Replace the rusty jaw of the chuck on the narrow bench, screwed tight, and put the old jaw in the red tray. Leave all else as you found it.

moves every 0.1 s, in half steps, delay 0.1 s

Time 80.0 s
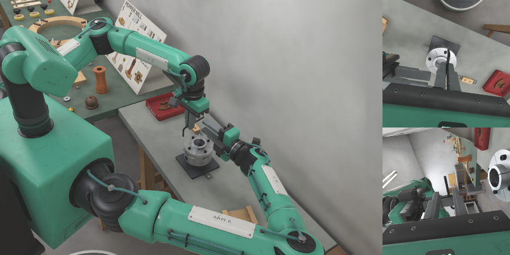C542 R523695470433500574500600500025e563668340 L512696469500600500432500574004e436646522

R472500524501498498500
R472500524
R477500518
R483498512
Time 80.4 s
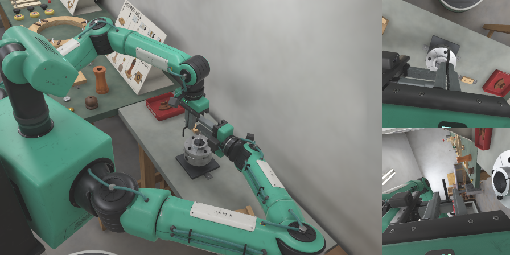C542 R518696475432501573501600500025e565668346 L512696469500600500432500574004e436646522

hold
hold
hold
R496498499500500500475
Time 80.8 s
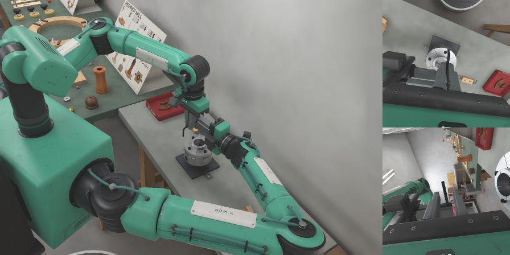C542 R517696477432500573501600500025e566668348 L512696469500600500432500574004e436646522

hold
hold
hold
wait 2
L497498500500502500522
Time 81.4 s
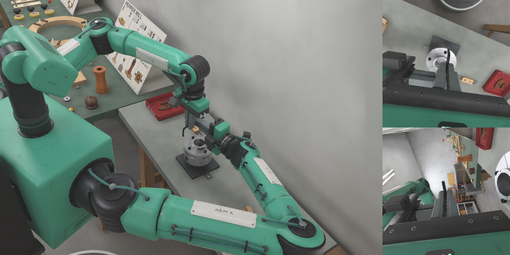C542 R517696477432500573501600501004e566669348 L512696469500600500432500574004e436646522

hold
hold
L497498498
L497494498
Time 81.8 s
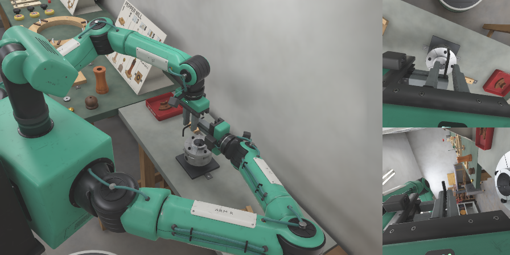C542 R517696477432500573501600500004e566669348 L512696469500600500433499574026e436646522

L496488499
L497478500
L497466500
R501498496 L490456503
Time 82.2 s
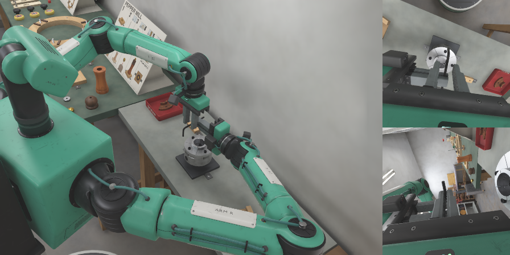C542 R517696477432500573501600500004e566669348 L513693469500600500433500574026e436645522

R508498489 L481452508
R518498476502500497500 L468454516
R528498463503498492500e489494464 L453460523
R532500454508494486500e487494460 L440468530
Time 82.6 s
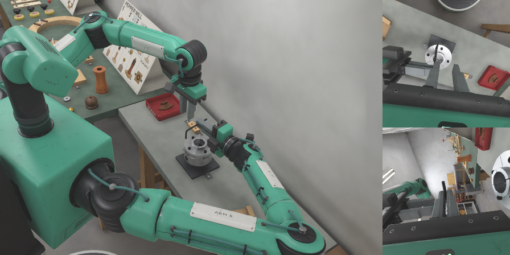C542 R520696473432501573502600501004e565669345 L508684472500600501433500574026e433641523

R532502447515488476500e486498465 L430474537
R526508445525480464500 L425480541
R521510446531474451500 L423480543
R517514448535470446500 L430482537e434494535
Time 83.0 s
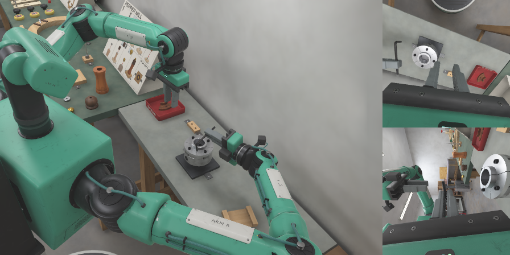C542 R526697462426506566522596515004e562668337 L494679480500600501433500574026e420639531

R514518448536468445500 L437484531
R514522448536466442500 L450488523
R515528449534464441500 L465490516
R517530450533462442500 L480494510
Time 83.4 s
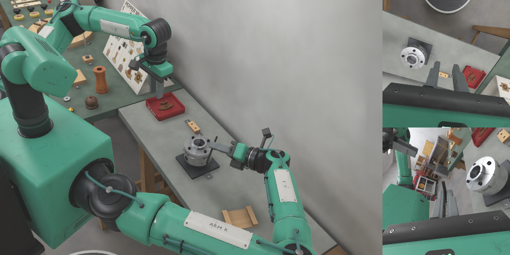C542 R530702451418523552550574546004e561669333 L483677486500600500433500574026e408638537

R515532449531460441500
R517532450529460442500
R518532449526458442500
R519532447524456441500e494492491
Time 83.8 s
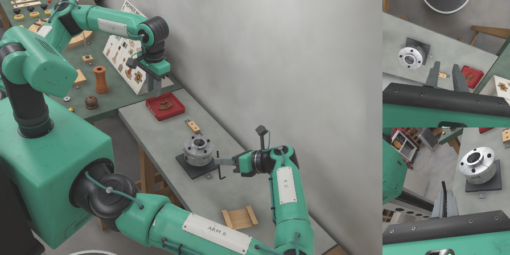C542 R534709441420548536556538574004e559669331 L482676487500600500433499574026e406638538

R521532448521456441500
R523534450517456443500
R525536449515454444500
R527534448511452441500 L497498500
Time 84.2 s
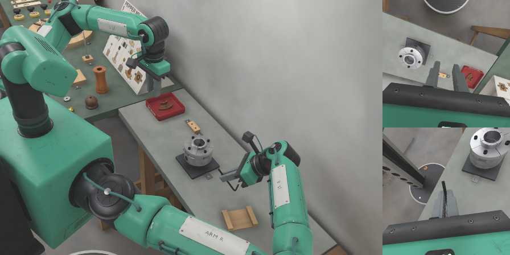C542 R539716430436574521538506592004e558668327 L482676487500600501433499574026e406638538

R529532444507454440500
R531532446504454441500
R532534447501454441500
R529538452496458445500
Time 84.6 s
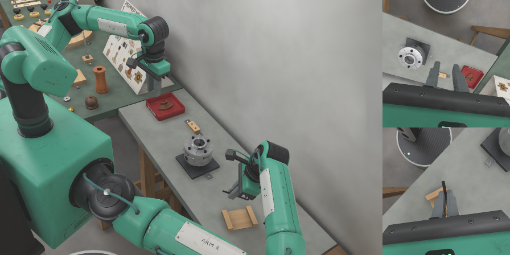C542 R546723419467594509503492600004e555670322 L482676487500600500433499574026e406638538

R524544461496466452500
R517550470495474464500
R510552480495484476500
R504544491498492486500
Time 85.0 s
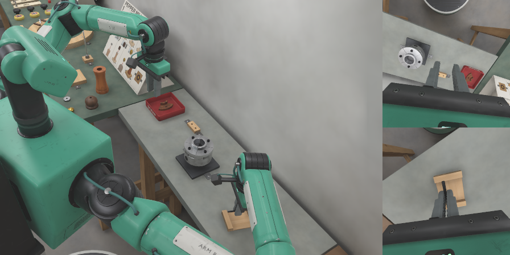C542 R551733411496600501478498598004e552673317 L482676487500600501433499574026e406638538

R500532497
R497518500
hold
hold
